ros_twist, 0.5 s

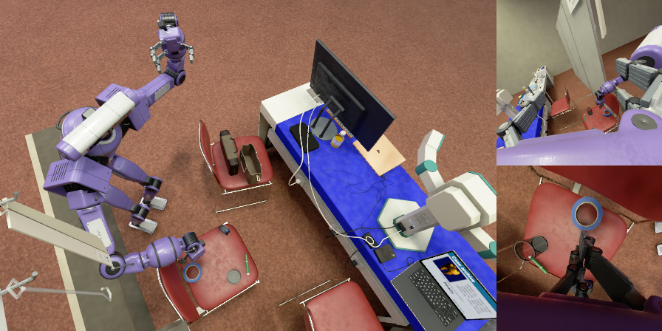R 580 -287 647, 11 -14 -98, -83 54 -17, 0. L 325 313 1404, 46 -88 -7, -88 -45 -12, 128. Camera 771 -458 2215, -4 46 -89, 96 26 9

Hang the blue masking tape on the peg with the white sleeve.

right_twist: {linear: {x: -0.082, y: 0.102, z: -0.111}, angular: {x: 0.11, y: 0.31, z: 0.12}}
right_gripper: {position: 0.000}
left_twist: {linear: {x: 0.000, y: 0.000, z: 0.000}, angular: {x: 0.00, y: 0.00, z: 0.00}}
left_gripper: {position: 0.128}
